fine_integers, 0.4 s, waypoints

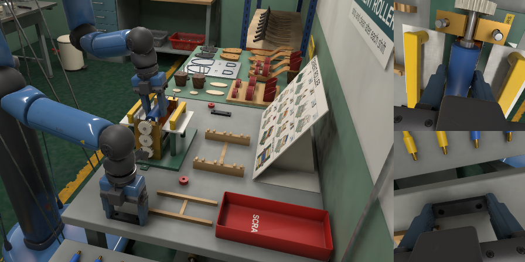R 459 -283 855, 0 0 -100, -100 0 0, 79. L 427 36 976, 18 -2 -98, -98 0 -18, 41. Base. Camera 745 -787 1467, -18 82 -54, 97 24 3
45950,-28283,85467,-22163,22263,-39,7930,42668,3583,97621,-21305,21440,-2081,4116,0,0,0

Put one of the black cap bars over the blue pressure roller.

45940,-28282,85499,-22152,22256,-62,6565,42295,3632,99452,-21305,21421,-2075,4116,3,0,0
